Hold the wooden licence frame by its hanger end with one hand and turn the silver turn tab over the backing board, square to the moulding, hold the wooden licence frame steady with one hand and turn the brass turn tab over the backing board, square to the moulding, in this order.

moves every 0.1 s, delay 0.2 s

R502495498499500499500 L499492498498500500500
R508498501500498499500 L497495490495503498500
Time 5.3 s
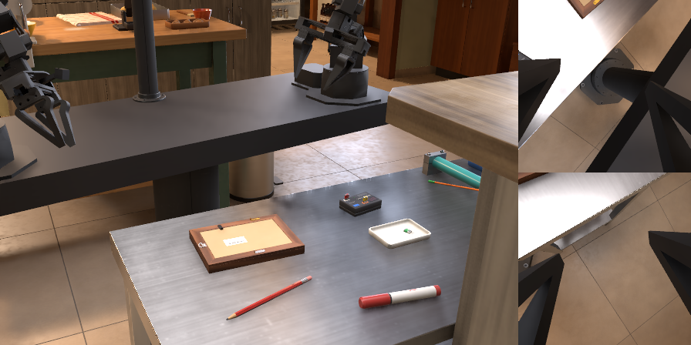C523 R426576453546585473515463408066 L525567523455586476418472550066

R518502505502494498500 L493500478490508495500
R529507511505490498500 L488505467485512492500
R538509514507488497500 L484507461482515490500
R542512517508488497500 L482508459482515490500
R544515520509487496494 L482507459482515489500
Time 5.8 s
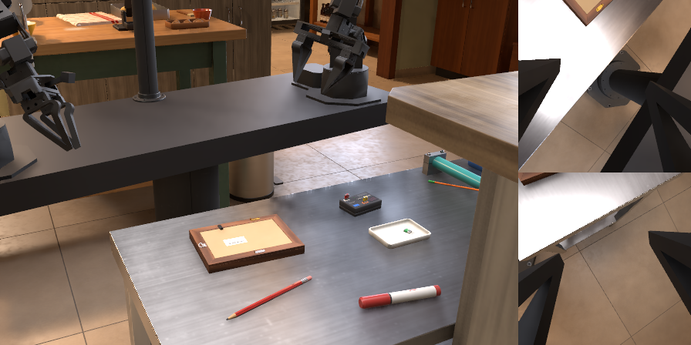C523 R429578455546586478520466408066 L524569519458587474421479557066

R544517521509487496500 L483508459482514489500
R543519520510488496496 L483507459482514489495
R542521519510490497500 L482508459482515489500
R541524519509491497496 L482507459482515489495
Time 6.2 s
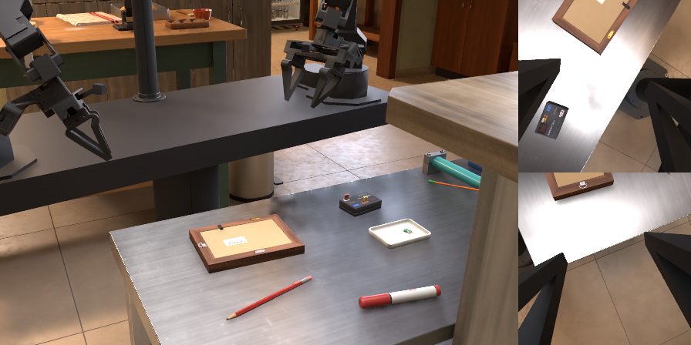C523 R440585462550587494533475409060 L519574508463587466430499572066

R540526519509491497500 L483508459482515489500
R539526518508492496496 L483508460482514489497
R538527516508493496500 L483510461483514489500
R537527514508494496496 L482510461483514489497
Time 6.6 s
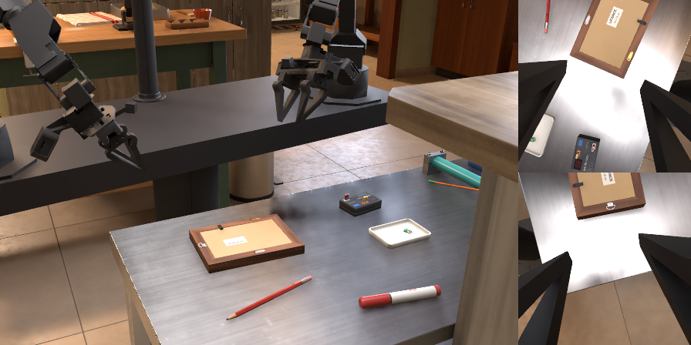C523 R451594469550586510544485411052 L514580496468585458445520581058

R534528513507495497500 L481511463483515489500
R530526511506497497496 L482511464482515489497
R525524509506498497500 L482512465482514488500
R521520506504499497500 L483512465482514488497
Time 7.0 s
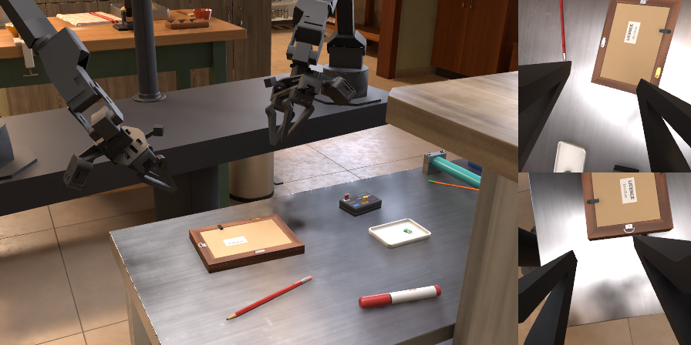C523 R461605475550584522551492414044 L509587485471581450462539584052

R518517503503499498500 L483513466483514488500
R515514502502500498500 L483514468483515488497
R513509501502500498500 L483516469483514488500
L482517471483514487500
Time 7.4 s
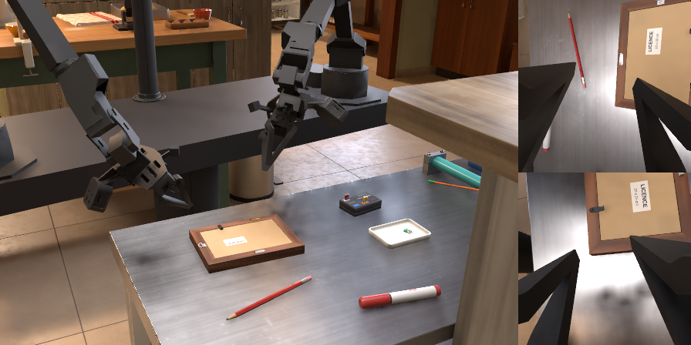C523 R466613478550582528553496415040 L505594475474577441482556581046

R508498498500500498500 L482517473483514487500
L483516475483514487500
L485514478485512489500
L488512481486510491497
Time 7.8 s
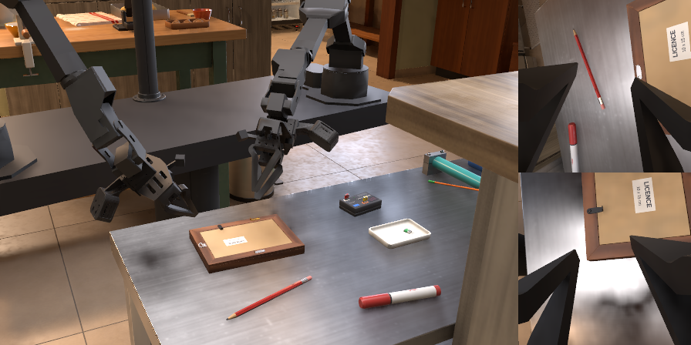C523 R468617479550581530553498415040 L501604467475571435504568573043

L491505485489507494500
L493497489
hold
L496486493496502500500
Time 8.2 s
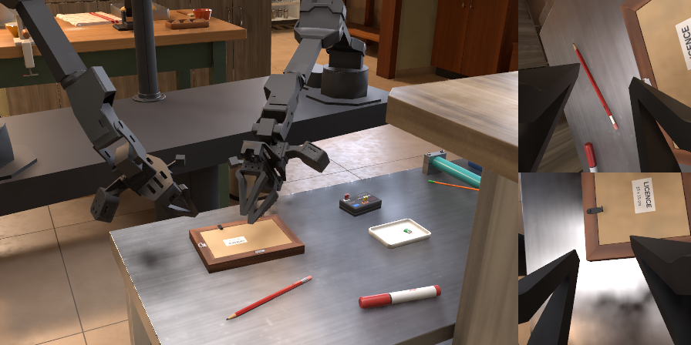C523 R468617479550581530553498415040 L498613463475566429520575563040

hold
hold
hold
R507496499 L499488495498500501497
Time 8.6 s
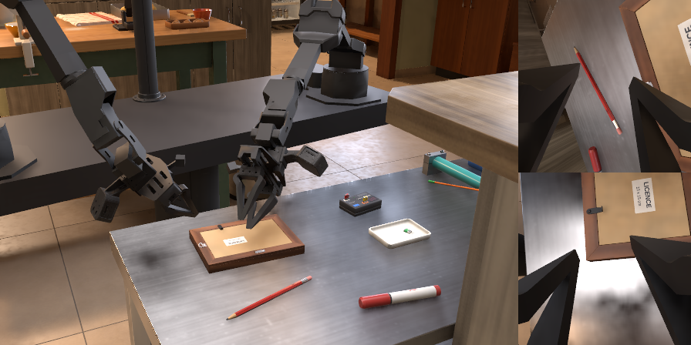C523 R468617479550581530553498415040 L497613462475565429523576561040

R510503502498498498500 L502491492498498503500
R513512504497497498500 L506496488499497504496
R514518505496496498500 L509500485499496505500
R512520503497497499500 L511502485500496506497
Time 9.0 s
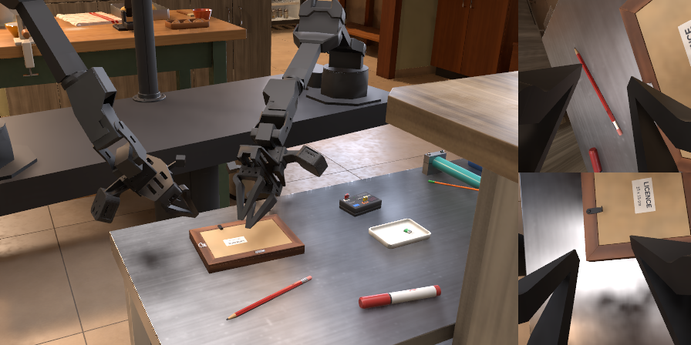C523 R468618479550581530553498416040 L497614462474565429523576561037

R510517501 L509502487
R508514499500500500500 L505501490499498504500
R507510498500500500500 L501499492
R506508497500500500500 L498497493
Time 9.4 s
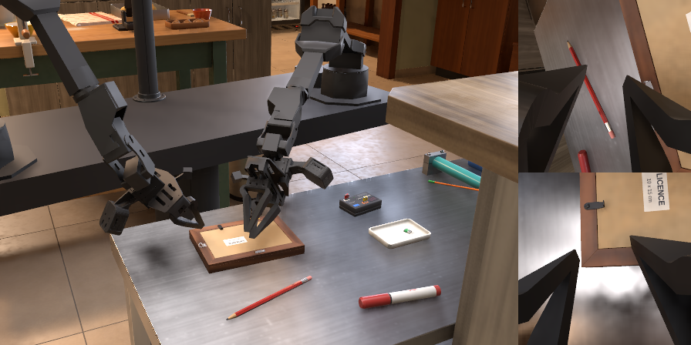C523 R470625481549582530557496418040 L500618459474566429517575564030

R503507498500500501500 L498495493498500501500
R499508498499499502500 L498494493
R495510499499499503500 L498492494
R491514500499498504500 L498492494
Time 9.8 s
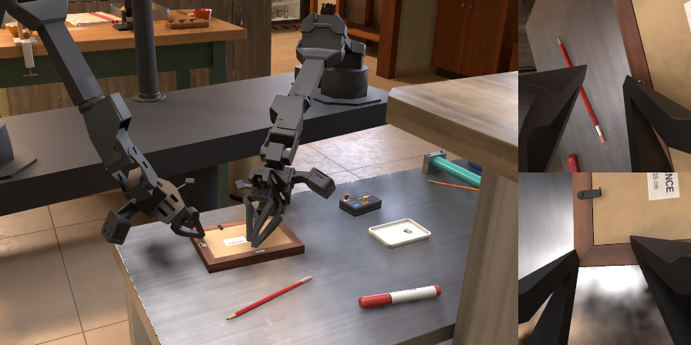C523 R470630481547583530557498418040 L500622459474566430515575565030

R490515500
hold
hold
hold
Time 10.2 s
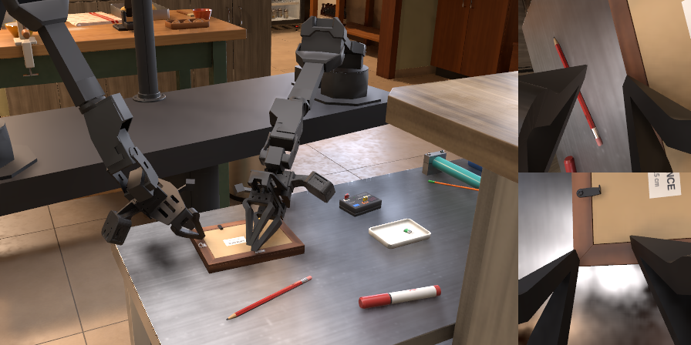C523 R470630481546583530557498418040 L500623458474566430515575565030

L500492496498500501500
L501497497500501500500
L501499499
L500499501501501500500
L498498504
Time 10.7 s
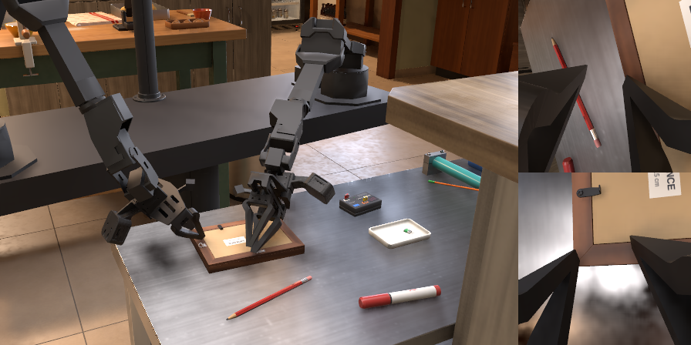C523 R470630481546583530557498418040 L500624458473566430515574565029

L496498507
L496498510
L498498511501501499500
L502498511500500499500
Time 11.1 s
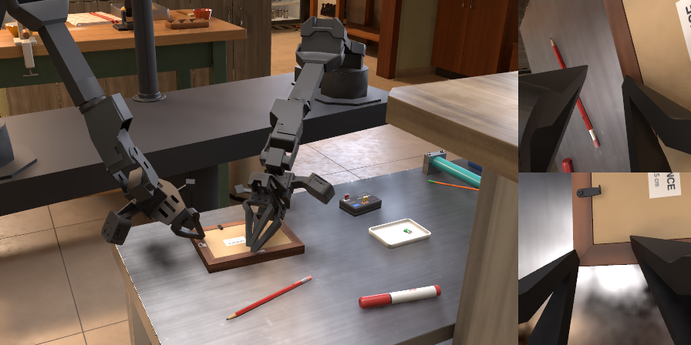C523 R470630481546583530557498418040 L500624459473566430515574565028

L505498510
L510498508500499499500
L514498506
L515498504
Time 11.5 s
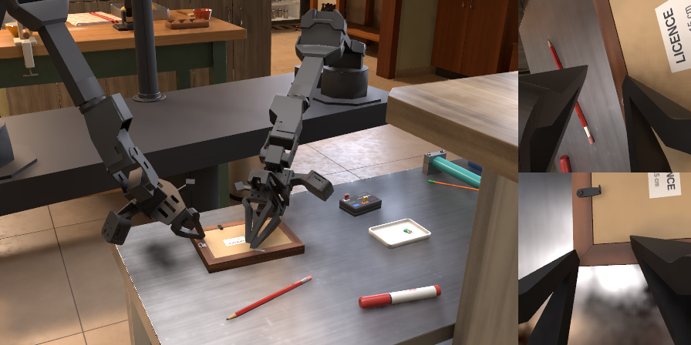C523 R470630481546583530557498418040 L500624462473566430515575565028

L516498503
L515498501501498500500
hold
L512498499
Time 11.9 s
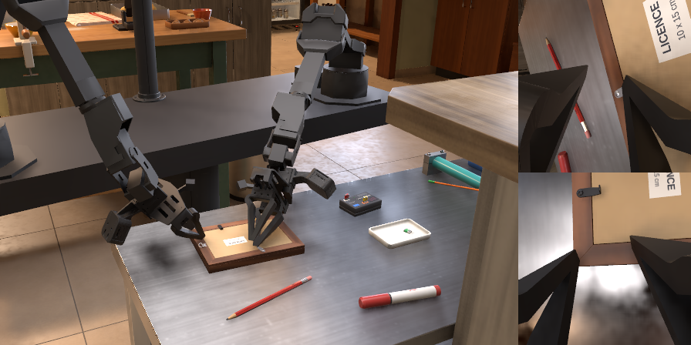C523 R470630481546583530557498418040 L501624464473566430516575565028

hold
hold
hold
L504485497498499501500
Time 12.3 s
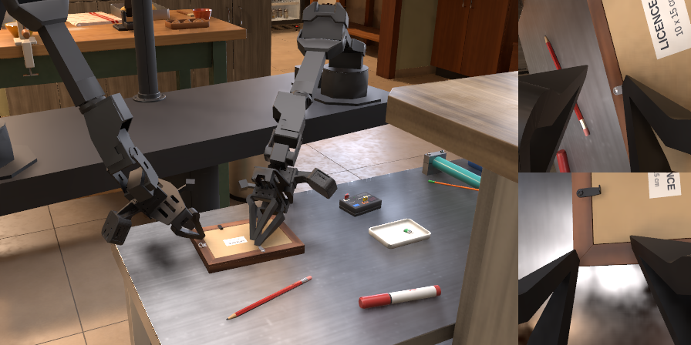C523 R470630481546583530557498418040 L502624464473567430516574565028

L498473495496499501500
L496465495
L495459495495499502500
L495454498495498507500
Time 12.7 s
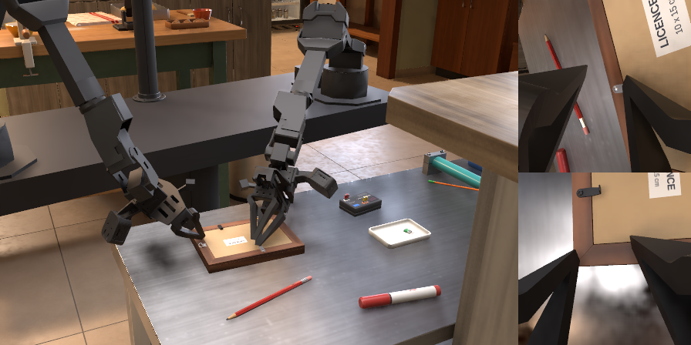C523 R470630481546583530557498418040 L502624464474567430515574565029

L496452501494494513500
L497454505494489518500
L498459508495485519500
L498464512496483518500
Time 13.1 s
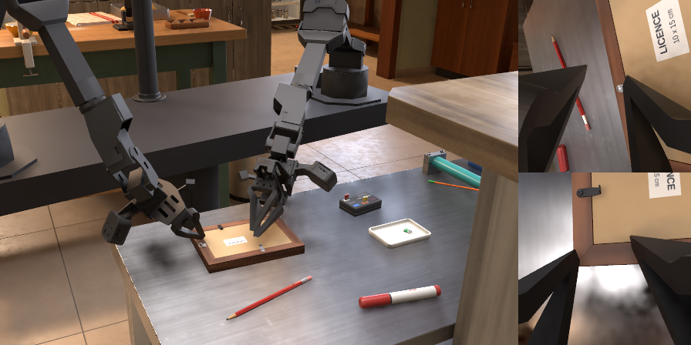C523 R470630481546583530557498418040 L501620466472565429508575566030

L495467515497482517500
L495469517497481515500
L494471518498480512500
L493473518499479510500
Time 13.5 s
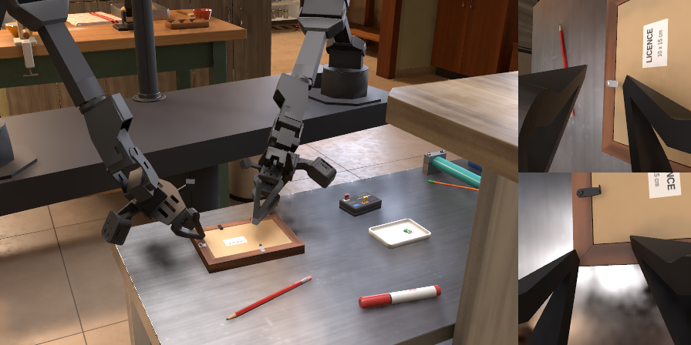C523 R470630481546583530557498418040 L502617472475560424482574565030

L495475519502477511500
L497478519504475512500
L497479517504476510500
L496479514505477509500
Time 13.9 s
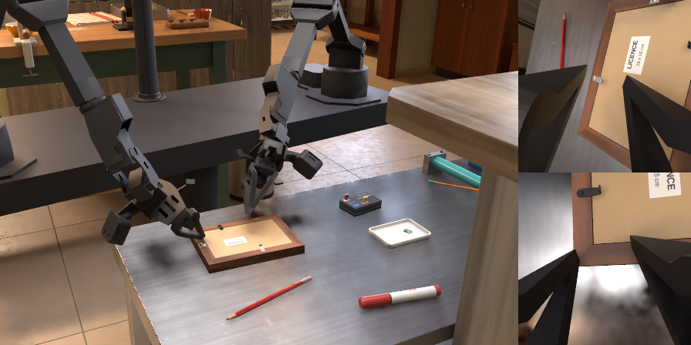C523 R470630481546583530557498418040 L500617479486561422463570561030

L494480513506478509500
L494489514509480508500
L494497513510480508500
L495500512511481509500
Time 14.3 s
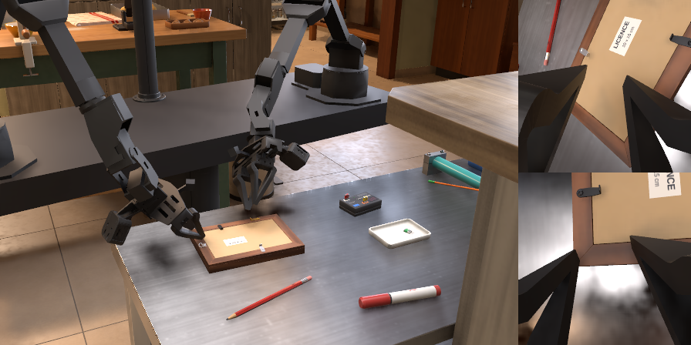C523 R470630481546583530557498418040 L500619486500568427445561557030

L495503512512482509500
L497507510512485508500
L497505507511488507500
L497501503
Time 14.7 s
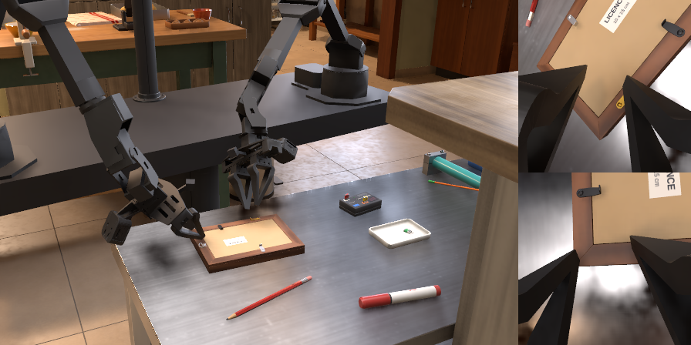C523 R470630481546583530557498418040 L500621491508578438430549552030

hold
hold
L499492495499499502500
hold
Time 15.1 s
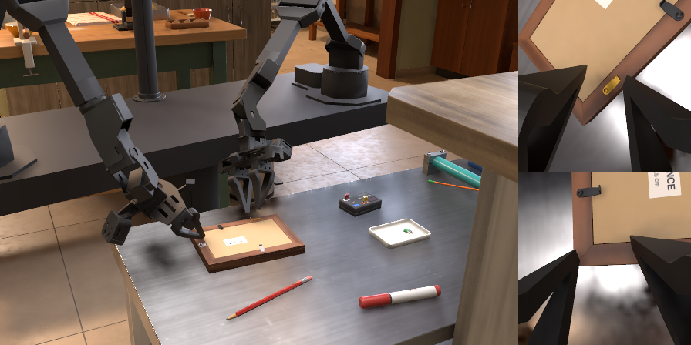C523 R470630481546583530557498418040 L500624494509583445424541550030

L499491494
L499491493
L499494492497500502500
L499498492
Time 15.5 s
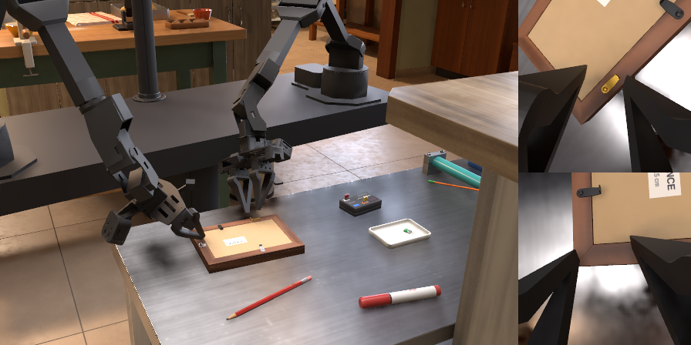C523 R470630481546583530557498418040 L500625494509584446423540550030

L499499492496500503500
L499499493
L499497494
hold
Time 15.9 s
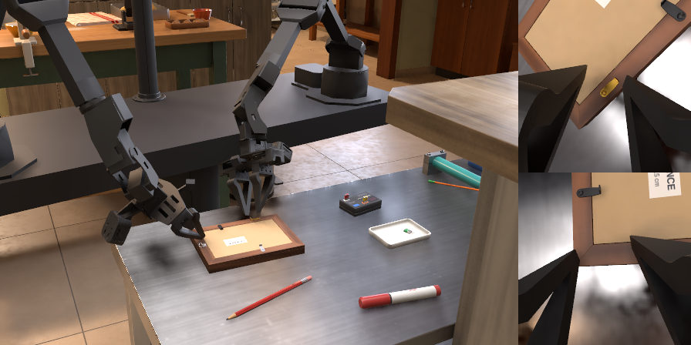C523 R470630481546583530557498418040 L499626493508583445422540549030

hold
hold
L500492494499501502500
L501489492500501505500
L506488487499497510500
